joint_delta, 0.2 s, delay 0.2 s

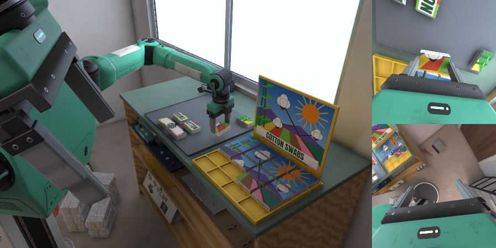R joints -1 122 46 114 -47 87 -151, 408 -297 520, 35 19 -92, 30 -95 -8, 110. L joints 80 78 -89 109 -99 85 -8, 499 479 75, 0 8 -100, 64 77 6, 74. Torso joints 613. Base. Camera 537 -505 673, -15 84 -51, 99 15 -5

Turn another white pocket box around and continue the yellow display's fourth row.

R501501501498501501499500 L519419481546461492209498 T499 B500500500
